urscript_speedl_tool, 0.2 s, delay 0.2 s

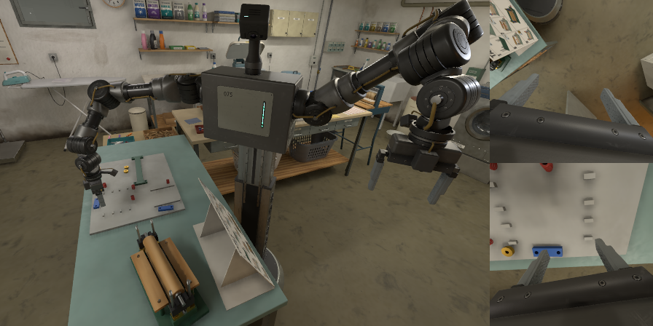R -646 762 877, -1 100 1, 58 2 -82, 82. L 362 311 419, 0 100 0, 94 0 -35, 110. Base. Camera 1668, 2 52 85, 100 -5 0

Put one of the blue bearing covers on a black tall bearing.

speedl(in_tool([-0.038, -0.072, 0.031, 0.01, 0.02, 0.26]), a=5) # right
rq_move(66) # right
speedl(in_tool([0.000, 0.000, 0.000, 0.00, 0.00, 0.00]), a=5) # left
rq_move(0) # left
set_base([0.000, 0.000, 0.00])
